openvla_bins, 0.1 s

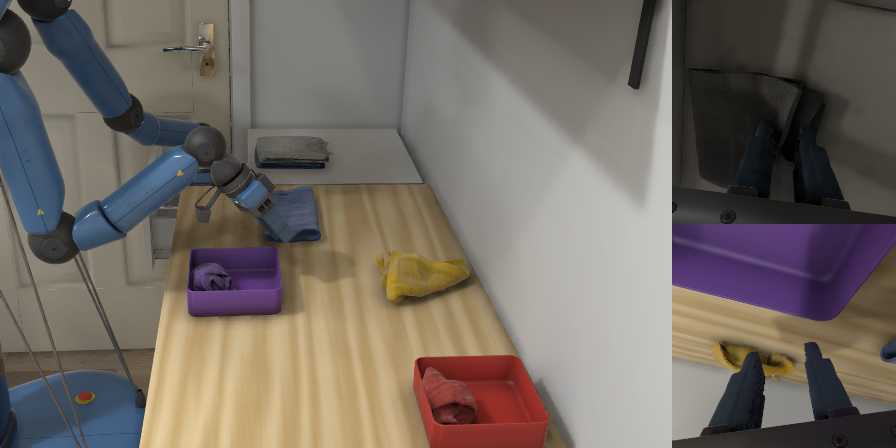R -103 16 1606, 59 70 41, -44 -15 89, 37. L -368 -19 2326, 1 100 6, -16 -6 99, 22. Base. Camera 1590, 3 -90 -43

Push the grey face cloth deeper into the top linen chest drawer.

128 128 128 128 128 128 100 128 128 128 128 128 128 58 128 128 128
